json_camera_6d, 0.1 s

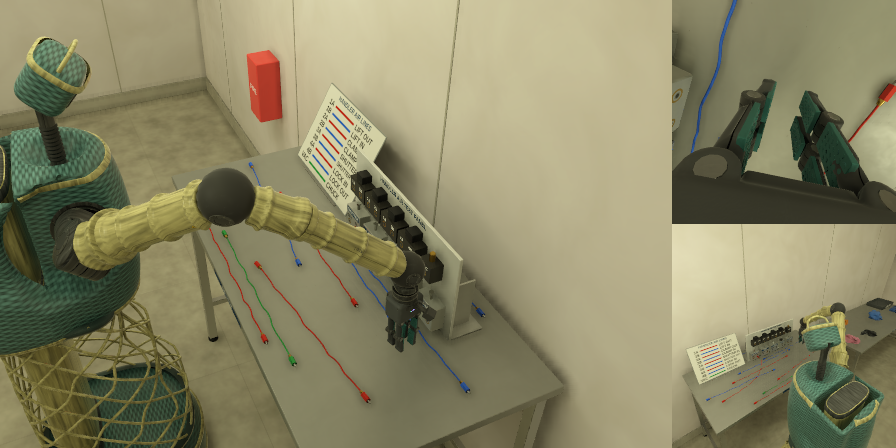R 168 290 1715, 1 80 60, -79 37 -48, 29. Base. Camera 1368, 0 -79 -61
{"arm": {"position": [0.168, 0.290, 1.715], "rotation": [0.610, 0.473, -0.636, -0.793, 0.371, -0.484], "gripper": 0.029}, "base": [0.000, 0.000, 0.000]}

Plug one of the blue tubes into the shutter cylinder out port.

{"arm": {"position": [0.206, 0.326, 1.680], "rotation": [0.501, 0.518, -0.693, -0.865, 0.304, -0.398], "gripper": 0.029}, "base": [0.000, 0.000, 0.000]}
